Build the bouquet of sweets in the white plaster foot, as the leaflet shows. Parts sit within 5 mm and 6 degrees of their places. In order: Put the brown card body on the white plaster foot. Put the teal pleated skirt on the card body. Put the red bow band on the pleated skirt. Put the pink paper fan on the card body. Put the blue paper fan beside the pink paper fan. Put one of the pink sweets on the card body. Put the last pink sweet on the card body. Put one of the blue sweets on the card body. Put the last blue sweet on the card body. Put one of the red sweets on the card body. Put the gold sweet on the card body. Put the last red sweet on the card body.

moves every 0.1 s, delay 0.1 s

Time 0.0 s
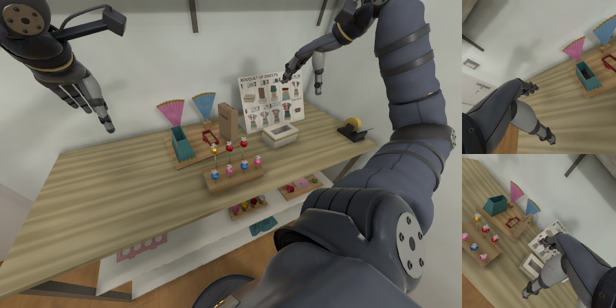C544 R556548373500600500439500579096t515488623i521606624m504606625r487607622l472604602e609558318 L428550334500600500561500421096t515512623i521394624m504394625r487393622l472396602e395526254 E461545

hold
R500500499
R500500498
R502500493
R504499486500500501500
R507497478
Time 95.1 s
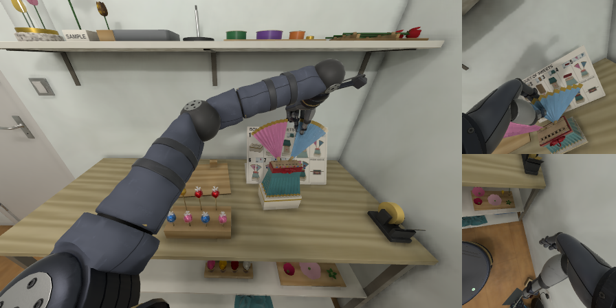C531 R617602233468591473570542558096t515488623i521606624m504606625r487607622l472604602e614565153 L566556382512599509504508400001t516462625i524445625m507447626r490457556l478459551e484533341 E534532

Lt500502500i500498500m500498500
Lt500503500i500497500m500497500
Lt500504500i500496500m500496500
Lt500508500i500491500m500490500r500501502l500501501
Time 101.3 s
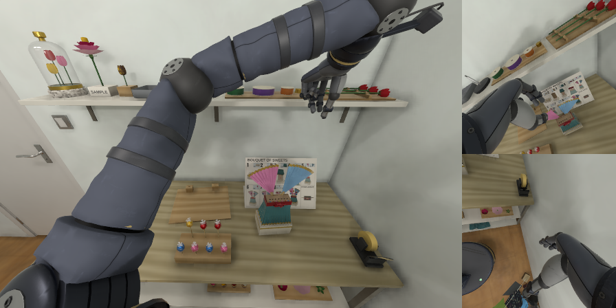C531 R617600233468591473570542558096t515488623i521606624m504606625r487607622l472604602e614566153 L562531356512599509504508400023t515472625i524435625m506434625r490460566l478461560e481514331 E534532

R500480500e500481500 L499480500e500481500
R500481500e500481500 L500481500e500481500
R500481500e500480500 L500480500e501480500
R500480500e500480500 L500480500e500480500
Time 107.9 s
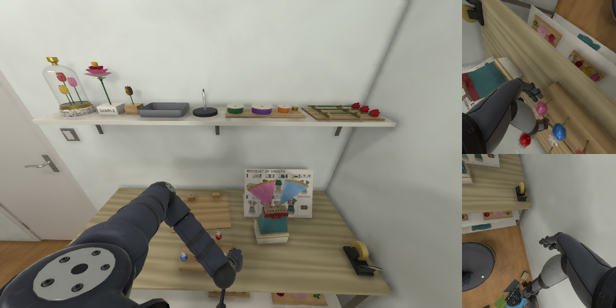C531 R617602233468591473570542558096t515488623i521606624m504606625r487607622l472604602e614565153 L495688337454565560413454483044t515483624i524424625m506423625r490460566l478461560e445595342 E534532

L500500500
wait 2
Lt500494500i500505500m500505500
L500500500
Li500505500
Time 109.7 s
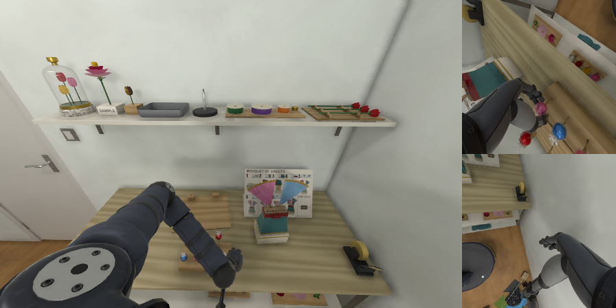C531 R617602233468591473570542558096t515488623i521606624m504606625r487607622l472604602e614565153 L495687337454565560413454483026t516474624i524434625m506432625r490460562l479460556e444594342 E534532

L500474500i499509498r500500497l501499498
L502468501500501500500t501483496m499509498l500499498
L506465504m499509497r500499498l500499498e495479507
L513463508500502499500t501483495l500500498e499478507
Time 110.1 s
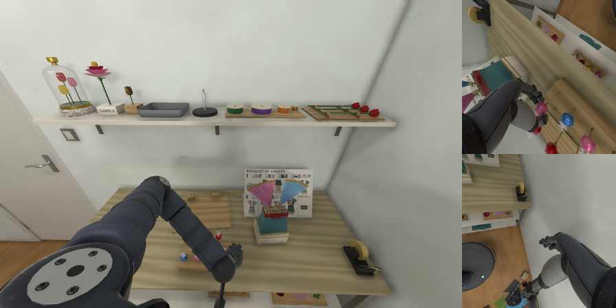C531 R617602233468591473570542558096t515488623i521606624m504606625r487607622l472604602e614565153 L495677337454565560413454484026t516474624i524435626m506432625r491460558l479459553e441589343 E534532

L520462512501504498500e500478507
L525461515501505498500r499499499l500499499e501478507
L529459517501505497500e505476507
L531460519500505497500e508474507
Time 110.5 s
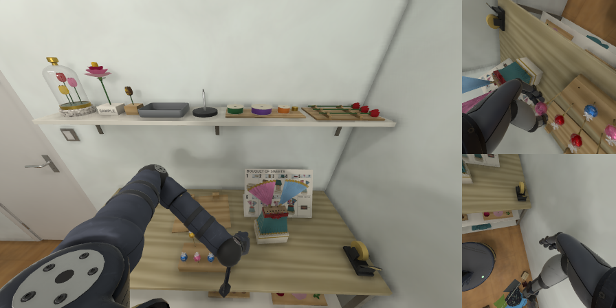C531 R617602233468591473570542558096t515488623i521606624m504606625r487607622l472604602e614565153 L503661342459566563411456488026t515474624i524435626m506432625r490459557l479459551e441580346 E534532

L533461521500506497500i498509497r500499499
L535463522501506497500
L536466522501506496500t501481495i498510497m500510497r500499499
L538470524500506496500t501480494m500510496
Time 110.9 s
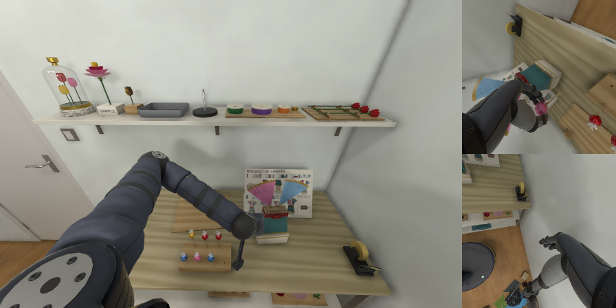C531 R617602233468591473570542558096t515488623i521606624m504606625r487607622l472604602e614565153 L518644351468567566408461495026t515474624i524435625m506432625r490458556l478458551e445570349 E534532

L539473526500506496500t501479494i499511497
L540479526501505496500e519488503
L540486526501504496500e524492502
L536492522500504496500e522496501
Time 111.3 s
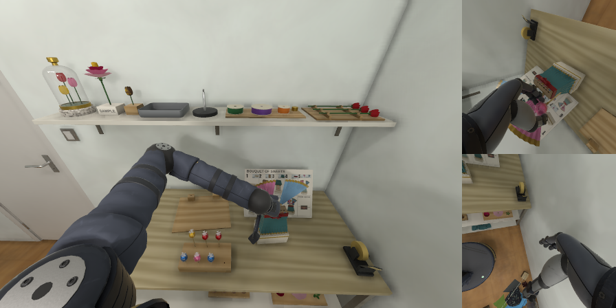C531 R617602233468591473570542558096t515488623i521606624m504606625r487607622l472604602e614565153 L535633361477569569406466503025t515474624i524435625m506432625r490457556l478458551e452564350 E534532

L528497517500503497500
L517500511
L508500506500501498500
L503500502
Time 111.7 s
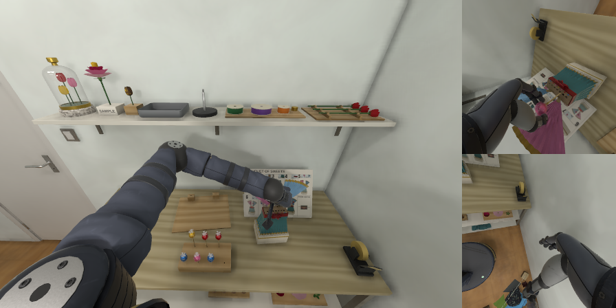C531 R617602233468591473570542558096t515488623i521606624m504606625r487607622l472604602e614565153 L548631368482569570405469506025t515474624i524435625m506432625r490457556l478458551e459563350 E534532

hold
hold
hold
L500501501
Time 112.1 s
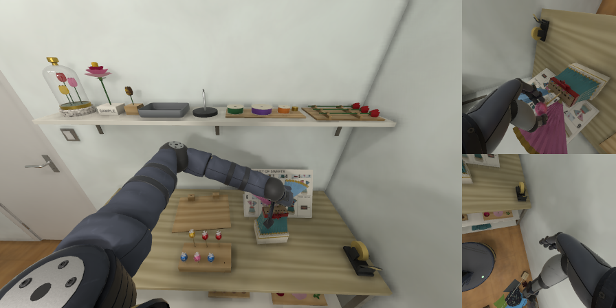C531 R617602233468591473570542558096t515488623i521606624m504606625r487607622l472604602e614565153 L549631369484570570405470507025t515474624i524435625m506432625r490457556l478458551e460563350 E534532

hold
L500502504501500499500t503479494
L500504506501500498500
L499506508500500497500
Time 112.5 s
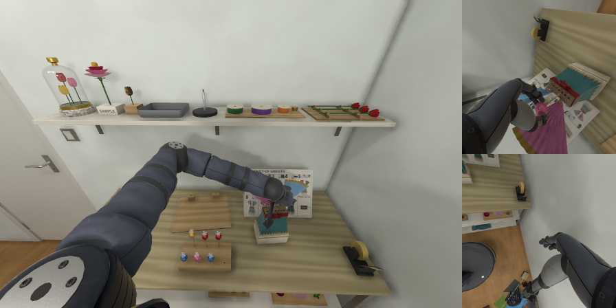C531 R617602233468591473570542558096t515488623i521606624m504606625r487607622l472604602e614565153 L549631370484569570405471507025t515474624i524435625m506432625r490457556l478458551e460564350 E534532

L500507510500500497500
L500508509
L501509506500500498500
L502508503
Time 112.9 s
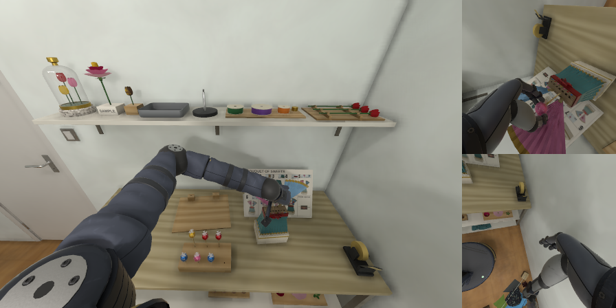C531 R617602233468591473570542558096t515488623i521606624m504606625r487607622l472604602e614565153 L549634374486570570404474507025t515474624i524435625m506432625r490457556l478458551e459566350 E534532

L501508501
L501507499
L501505500
hold
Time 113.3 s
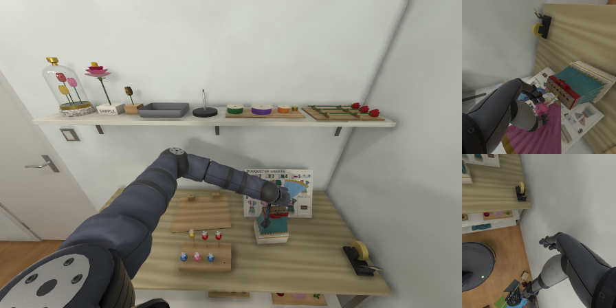C531 R617602233468591473570542558096t515488623i521606624m504606625r487607622l472604602e614565153 L550638374487570570403475507025t515474624i524435625m506432625r490457556l478458551e459569350 E534532

L500501500
hold
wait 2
L500500500
L500501500
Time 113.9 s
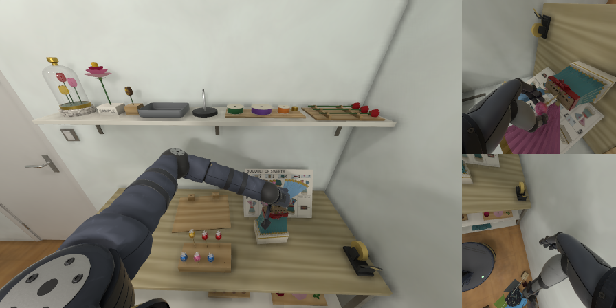C531 R617602233468591473570542558096t515488623i521606624m504606625r487607622l472604602e614565153 L550638374487570570403475507025t515474624i524435625m506432625r490457556l478458551e459569350 E534532

L500503500500499500500
L501506500
L502508499
L502509499
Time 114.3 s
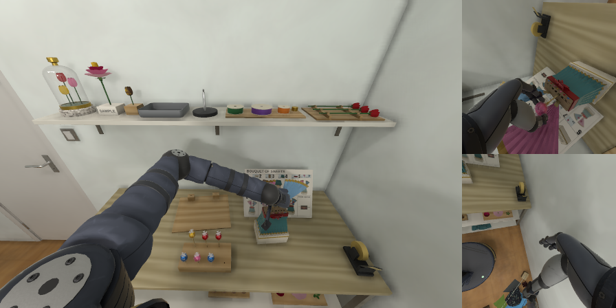C531 R617602233468591473570542558096t515488623i521606624m504606625r487607622l472604602e614565153 L551640374487570570403475506025t515474624i524435625m506432625r490457556l478458551e460570350 E534532

L501509500
L501508500
L501506500
L501505500
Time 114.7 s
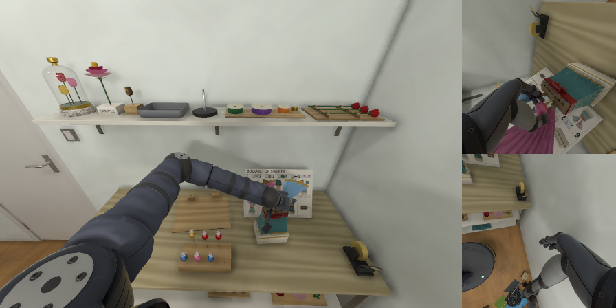C531 R617602233468591473570542558096t515488623i521606624m504606625r487607622l472604602e614565153 L551644374487570570403475506025t515474624i524435625m506432625r490457556l478458551e461572349 E534532

hold
L500501500
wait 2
Lt501489497i499506498m500505498
Lt499500500i500501500m500501500
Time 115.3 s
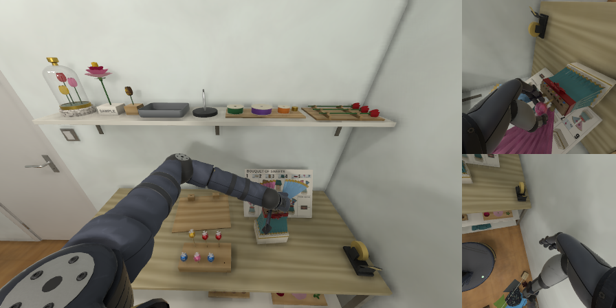C531 R617602233468591473570542558096t515488623i521606624m504606625r487607622l472604602e614565153 L552645374487570570403475506025t515474624i524435625m506432625r490457556l478458551e462573349 E534532

Lt500501500i500498500m500499500
Lt500502500i500497500m500497500
Lt500502500i500496500m500496500
Lt500502500
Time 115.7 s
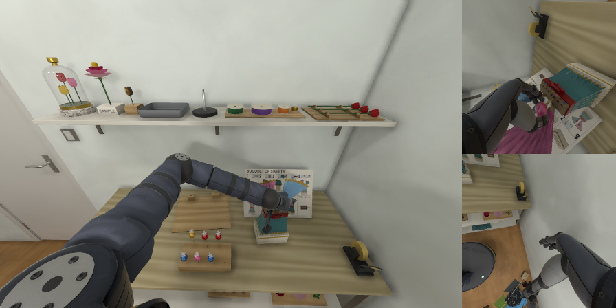C531 R617602233468591473570542558096t515488623i521606624m504606625r487607622l472604602e614565153 L552645374487570570403475506030t515477624i524433625m506431625r490457556l478458551e461573349 E534532

L500499500i500496500m500499500r500501502l500501501
Lr500501504l500502503
Li499498500l501502506
Lr500501506l500500504
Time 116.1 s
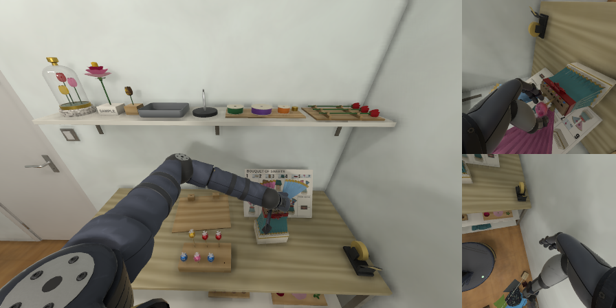C531 R617602233468591473570542558096t515488623i521606624m504606625r487607622l472604602e614565153 L552645374487570570403475506035t515478624i525429625m506428625r490458558l478459552e461573349 E534532

Ll500500502
Lr500501505l500500502
Lr500500502
Lt500501500i500499500m500499500r500500502
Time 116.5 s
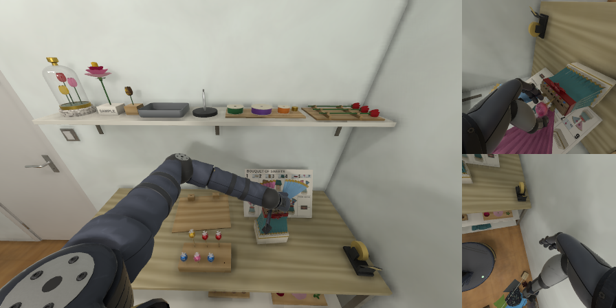C531 R617602233468591473570542558096t515488623i521606624m504606625r487607622l472604602e614565153 L552645374487570570403475506035t515478624i524428625m506428625r490460565l478460557e461573349 E534532

L500499499l500500501
L500496495i500499500e501494501
L501491491
L499487485500501499500
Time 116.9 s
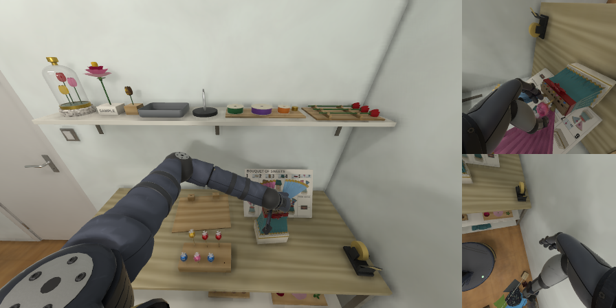C531 R617602233468591473570542558096t515488623i521606624m504606625r487607622l472604602e614565153 L552643373487570570403476506037t515479624i524427626m506427625r490460566l478460559e462572349 E534532

L495485479501503499500l501501501
L485488474503506500500
L474493470504510500500
L464500469505511500500
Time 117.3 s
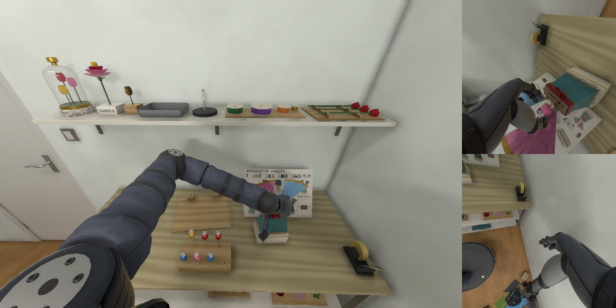C531 R617602233468591473570542558096t515488623i521606624m504606625r487607622l472604602e614565153 L547638364492568573404476512037t515479624i524427626m506427625r490460566l479461559e457570350 E534532

L457506470505512500500e456503494
L453511472504512500500e453504490
L452514473504511501500e452505487
L452516475504509502500e454504485
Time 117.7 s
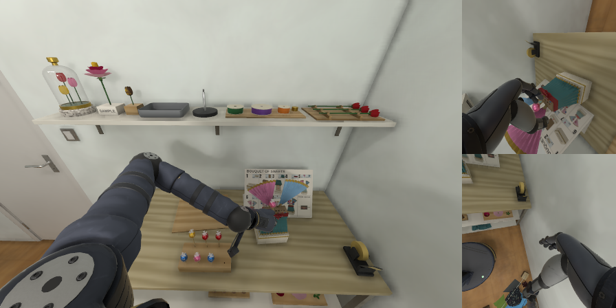C531 R617602233468591473570542558096t515488623i521606624m504606625r487607622l472604602e614565153 L529641351506563578407475527037t515479624i524427626m506427625r490460566l479461560e439571348 E534532

L452517477503509502500
L452519478502508503500
L451520479502508503500
L451520480502508503500
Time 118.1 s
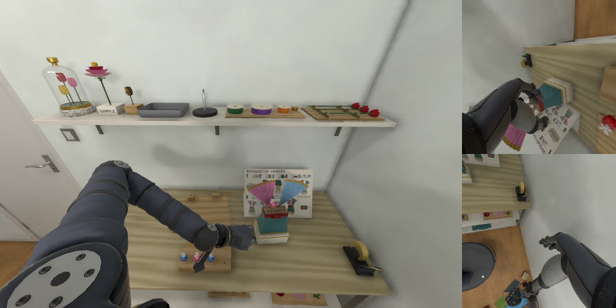C531 R617602233468591473570542558096t515488623i521606624m504606625r487607622l472604602e614565153 L509648342514560579412471538037t515479624i524427626m506427625r490460566l479461560e418573340 E534532

L452520480501508504500
L452521480500508505500
L452521480500508505500
L452521480500509506500
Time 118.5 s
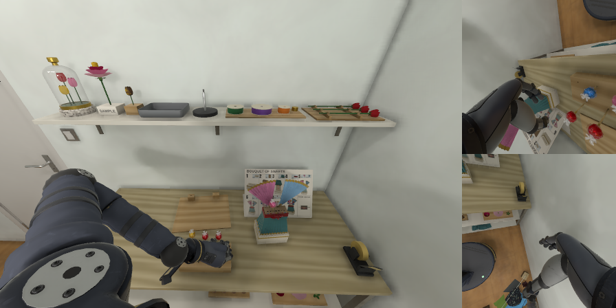C531 R617602233468591473570542558096t515488623i521606624m504606625r487607622l472604602e614565153 L488657334520559578419465548037t515479624i524427626m506427625r490460566l479461560e401571328 E534532

L452520480500510506500
L453519480499510507500
L454518479498510508500
L460515482499510507500
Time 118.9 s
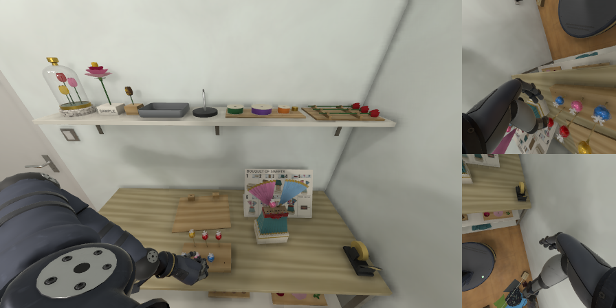C531 R617602233468591473570542558096t515488623i521606624m504606625r487607622l472604602e614565153 L468665325526562574431458559037t515479624i524427626m506427625r490460566l479461560e390565317 E534532

L469512485499508506500
Re501500500 L479508491499506504500e498492497
L489504495499503502500e500495500
L496502498499501501500
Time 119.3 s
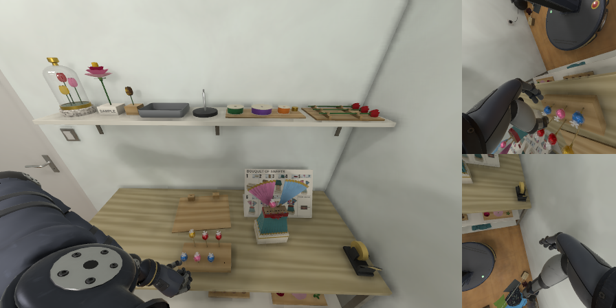C531 R617602233468591473570542558096t515488623i521606624m504606625r487607622l472604602e614566153 L456670319529565570441454567037t515479624i524427626m506427625r490460566l479461560e386560312 E534532

hold
hold
hold
Lt500503500i500497500m500497500
L501502502
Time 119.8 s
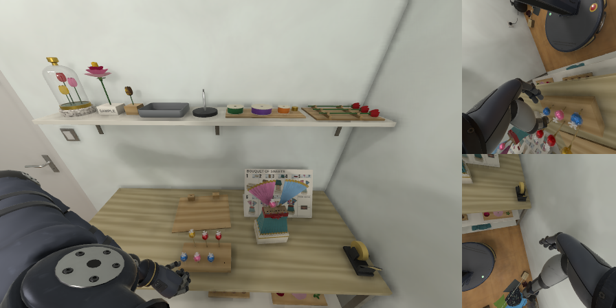C531 R617602233468591473570542558096t515488623i521606624m504606625r487607622l472604602e614566153 L455670319529565570441454567037t515479624i524427626m506427625r490460566l479461560e386559312 E534532

L502505505
L504509509500500501500i500499500
L505514514
L507517518
